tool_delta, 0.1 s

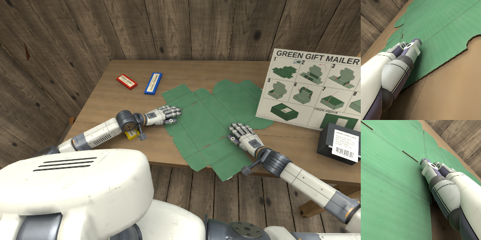R 193 779 414, -12 94 32, -34 -35 87, 30, tips 55 104 74, 27 144 97, 4 153 102, -18 145 97, -40 123 85. L -151 774 553, 25 95 17, -82 30 -49, 30, tips 55 -104 74, 27 -144 97, 5 -153 102, -17 -145 97, -40 -123 85. Base. Camera 1533, -8 80 60, 100 10 0

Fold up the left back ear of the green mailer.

R501492514509500501485t500501500i500497503m504475521r500498503l500500500 L500506513493501500485t500500500i500503503m501519516r500501501l500500500 B500500500
